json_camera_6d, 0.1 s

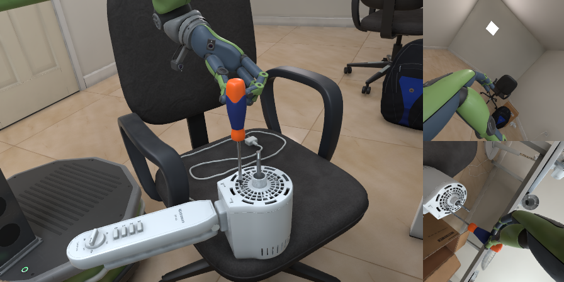R 16 -82 549, -4 67 -74, 99 14 7, 21, tips 27 49 144, 23 87 145, 6 83 146. L -295 -662 1097, 98 21 0, -13 62 -77, 118, tips 15 27 141, 23 -110 144, 6 -110 144. Camera 987, -10 -85 -52
{"right": {"position": [0.016, -0.082, 0.549], "rotation": [-0.151, 0.727, 0.669, 0.988, 0.138, 0.073], "gripper": 0.021, "thumb": [0.027, 0.049, 0.144], "index": [0.023, 0.087, 0.145], "middle": [0.006, 0.083, 0.146]}, "left": {"position": [-0.295, -0.662, 1.097], "rotation": [0.160, -0.756, -0.634, -0.133, 0.620, -0.773], "gripper": 0.118, "thumb": [0.015, 0.027, 0.141], "index": [0.023, -0.110, 0.144], "middle": [0.006, -0.110, 0.144]}}

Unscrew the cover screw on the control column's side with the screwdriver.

{"right": {"position": [0.017, -0.083, 0.549], "rotation": [-0.153, 0.727, 0.669, 0.988, 0.139, 0.074], "gripper": 0.006, "thumb": [0.027, 0.085, 0.132], "index": [0.023, 0.065, 0.143], "middle": [0.006, 0.068, 0.143]}, "left": {"position": [-0.295, -0.662, 1.097], "rotation": [0.160, -0.757, -0.634, -0.134, 0.620, -0.773], "gripper": 0.118, "thumb": [0.015, 0.027, 0.141], "index": [0.023, -0.110, 0.144], "middle": [0.006, -0.110, 0.144]}}
